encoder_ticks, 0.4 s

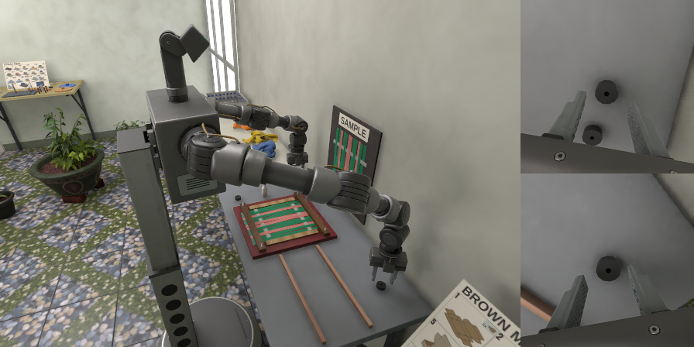R joints 79 35 -125 52 -50 16 -117, 586 -463 48, 0 0 -100, 80 -61 0, 49. L joints 71 7 -92 12 -70 0 -11, 651 285 58, 0 0 -100, 96 -28 0, 50. Torso joints 931. Base. Camera -61 -970 908, 32 80 -51, 92 -38 -3
2943,2447,627,2638,1476,2231,716,49,2855,2127,1004,2184,1247,2050,1925,50,931,0,0,2048

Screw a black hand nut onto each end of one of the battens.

2944,2447,624,2638,1477,2233,717,49,2863,2109,762,2215,1307,2251,2061,50,930,0,0,2048
